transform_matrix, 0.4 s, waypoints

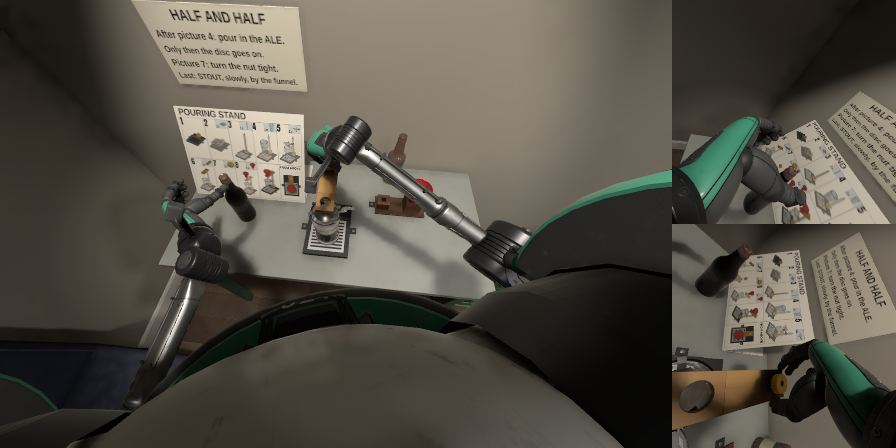R 496 -102 256, 26 -30 -92, 82 57 5, 40, tips 15 19 124, 24 75 126, 6 75 126, -10 40 64, -22 40 58. L 460 208 292, 91 -33 -27, -35 -94 0, 88, tips 15 5 124, 21 -98 126, 4 -98 125, -13 -98 121, -28 -97 106. Base. Head -14 60. Camera 67 -16 704, 47 -12 -87, -24 -97 0
right matrix: -0.506 0.822 0.262 0.496 0.766 0.568 -0.301 -0.102 -0.396 0.048 -0.917 0.256; gripper: 0.040; thumb: 0.015 0.019 0.124; index: 0.024 0.075 0.126; middle: 0.006 0.075 0.126; ring: -0.010 0.040 0.064; little: -0.022 0.040 0.058
left matrix: 0.248 -0.345 0.905 0.460 -0.095 -0.938 -0.332 0.208 0.964 -0.003 -0.266 0.292; gripper: 0.088; thumb: 0.015 0.005 0.124; index: 0.021 -0.098 0.126; middle: 0.004 -0.098 0.125; ring: -0.013 -0.098 0.121; little: -0.028 -0.097 0.106
base: 0.000 0.000 0.000
head: -0.240 1.054

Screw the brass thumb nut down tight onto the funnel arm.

right matrix: -0.545 0.821 0.170 0.496 0.803 0.570 -0.177 -0.102 -0.243 0.040 -0.969 0.254; thumb: 0.015 0.020 0.124; index: 0.024 0.074 0.125; ring: -0.010 0.040 0.066; little: -0.021 0.040 0.059
left thumb: 0.015 0.004 0.124; index: 0.021 -0.097 0.125; middle: 0.004 -0.099 0.125; little: -0.028 -0.098 0.106
head: -0.239 1.051
